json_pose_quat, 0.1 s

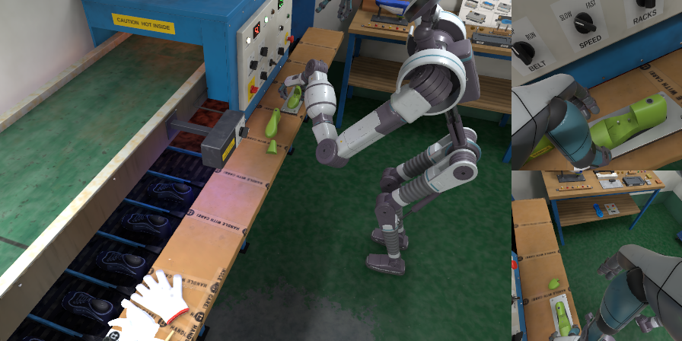R 552 -250 490, 42 13 -90, -62 -68 -39, 119, tips 21 -14 152, 30 130 154, 6 130 155. L 677 -159 64, 1 -19 -98, -100 -2 -1, 67, tips 21 -14 153, 30 -101 155, 5 -100 154. Base. Camera 198 1692 1274, 26 -69 -67, -94 -35 0
{"right": {"position": [0.552, -0.250, 0.490], "rotation": [0.145, -0.900, 0.372, -0.174], "gripper": 0.119, "thumb": [0.021, -0.014, 0.152], "index": [0.030, 0.130, 0.154], "middle": [0.006, 0.130, 0.155]}, "left": {"position": [0.677, -0.159, 0.064], "rotation": [0.065, 0.709, -0.698, 0.071], "gripper": 0.067, "thumb": [0.021, -0.014, 0.153], "index": [0.030, -0.101, 0.155], "middle": [0.005, -0.100, 0.154]}, "base": [0.000, 0.000, 0.000]}

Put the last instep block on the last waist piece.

{"right": {"position": [0.551, -0.250, 0.490]}, "left": {"position": [0.659, -0.129, 0.087], "rotation": [0.050, 0.714, -0.693, 0.083], "gripper": 0.068, "thumb": [0.021, -0.013, 0.153], "index": [0.030, -0.102, 0.155], "middle": [0.006, -0.101, 0.154]}}
